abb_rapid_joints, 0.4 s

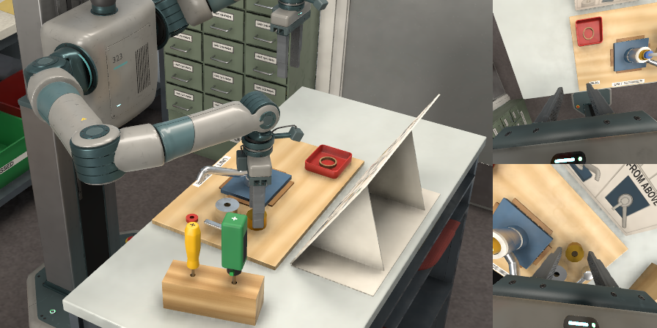R joints 99 39 -91 97 -83 94 -157, 629 -215 47, 0 0 -100, 58 -82 0, 65. L joints 119 38 -89 111 -62 99 -104, 500 167 210, 0 0 -100, 1 -100 0, 58. Torso joints 595. Camera 1344 -1508 1150, -42 72 -55, 86 51 1
T_ROB_R: MoveAbsJ [98.6,39.0,-90.8,97.1,-83.1,93.5,-157.1], vmax, fine, tool0;
T_ROB_R: g_MoveTo 65.5;
T_ROB_L: MoveAbsJ [119.2,38.3,-89.4,110.9,-61.9,98.7,-104.2], vmax, fine, tool0;
T_ROB_L: g_MoveTo 58.5;
Set_torso [594.8];

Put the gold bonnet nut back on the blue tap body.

T_ROB_R: MoveAbsJ [97.4,39.3,-91.2,97.8,-84.2,92.4,-156.8], vmax, fine, tool0;
